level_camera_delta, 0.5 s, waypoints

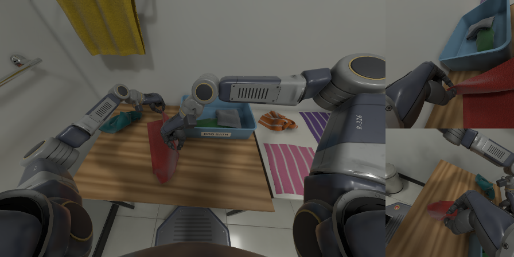R -60 408 231, 9 96 -28, -98 13 14, 0, tips 15 38 123, 16 55 124, 7 45 63, -10 43 56, -22 42 51. L -179 516 531, 17 98 13, -78 21 -59, 0, tips 18 -38 123, 16 -55 124, 7 -45 63, -11 -43 56, -22 -42 51. Base. Head 0 52. Camera 615, 0 79 61, 100 0 0

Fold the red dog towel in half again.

R493499515499506500501t501508497i501493498m500500500r500500500l500500500 L499505500500500500509t497512501i499488501m499501509r500502507l500501506 B500500500
